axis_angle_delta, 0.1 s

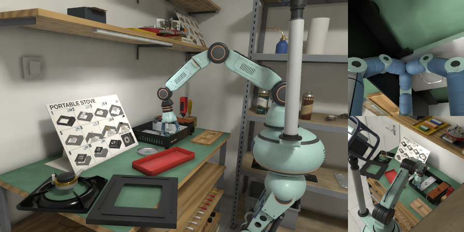R 511 173 37, -21 -1 -98, 49 -87 -10, 3, tips 0 -10 132, 9 4 131, -9 5 132. Base. Camera -72 1291 443, 45 -87 -22, -88 -46 4

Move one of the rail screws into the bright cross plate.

position: 0.0 0.0 0.0; gripper: 0.6; thumb: 0.0 -0.2 0.0; index: 0.2 0.1 0.0; middle: -0.2 0.1 0.0
base: 0.0 0.0 0.0
